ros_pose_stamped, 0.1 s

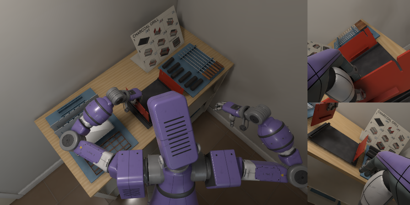R 320 -292 252, 0 0 -100, 82 57 0, 96, tips 15 -12 123, 21 106 124, 4 106 125, -13 107 122. L 472 162 176, 3 -4 -100, -63 77 -5, 0, tips 15 -39 124, 24 -51 125, 6 -53 125, -10 -42 57. Base. Camera -72 115 1222, 46 -4 -89, -6 -100 1
right_pose: {position: {x: 0.3201, y: -0.2923, z: 0.2517}, orientation: {x: -0.466, y: -0.885, z: -0.001, w: 0.003}}
right_gripper: {position: 0.0960}
right_thumb: {thumb_x: 0.0149, thumb_y: -0.0120, thumb_z: 0.1231}
right_index: {index_x: 0.0211, index_y: 0.1056, index_z: 0.1242}
right_middle: {middle_x: 0.0039, middle_y: 0.1063, middle_z: 0.1253}
right_ring: {ring_x: -0.0126, ring_y: 0.1067, ring_z: 0.1216}
left_pose: {position: {x: 0.4719, y: 0.1622, z: 0.1761}, orientation: {x: -0.337, y: 0.941, z: -0.022, w: 0.007}}
left_gripper: {position: 0.0000}
left_thumb: {thumb_x: 0.0147, thumb_y: -0.0393, thumb_z: 0.1239}
left_index: {index_x: 0.0238, index_y: -0.0512, index_z: 0.1253}
left_middle: {middle_x: 0.0063, middle_y: -0.0529, middle_z: 0.1248}
left_ring: {ring_x: -0.0098, ring_y: -0.0424, ring_z: 0.0565}
base: {forward: 0.0000, left: 0.0000, turn_left: 0.000}

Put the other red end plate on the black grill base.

right_pose: {position: {x: 0.3194, y: -0.2922, z: 0.2520}, orientation: {x: -0.466, y: -0.885, z: -0.001, w: 0.003}}
left_pose: {position: {x: 0.4706, y: 0.1604, z: 0.1641}, orientation: {x: -0.335, y: 0.942, z: -0.023, w: 0.007}}
left_thumb: {thumb_x: 0.0171, thumb_y: -0.0595, thumb_z: 0.1154}
left_index: {index_x: 0.0208, index_y: -0.0402, index_z: 0.1206}
left_middle: {middle_x: 0.0054, middle_y: -0.0440, middle_z: 0.1199}
left_ring: {ring_x: -0.0098, ring_y: -0.0416, ring_z: 0.0570}
